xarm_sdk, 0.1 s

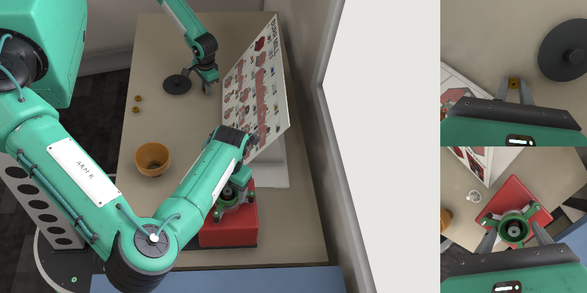R 500 -218 923, 0 -1 -100, 81 -58 0, 78. L 445 335 753, -1 -1 -100, -51 86 0, 24. Base. Camera 456 -803 1887, 2 61 -79, 100 -3 0
right.set_servo_cartesian([499.7, -218.1, 922.9, 179.9, 0.5, 54.6])
right.set_gripper_position(601)
left.set_servo_cartesian([444.9, 334.8, 753.4, -179.7, -0.5, -149.4])
left.set_gripper_position(184)
base.move(0.0, 0.0, 0.0)

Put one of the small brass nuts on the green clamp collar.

right.set_servo_cartesian([499.8, -218.9, 935.0, 179.9, 0.5, 54.6])
left.set_servo_cartesian([444.8, 335.1, 765.3, -179.8, -0.5, -149.4])
left.set_gripper_position(101)
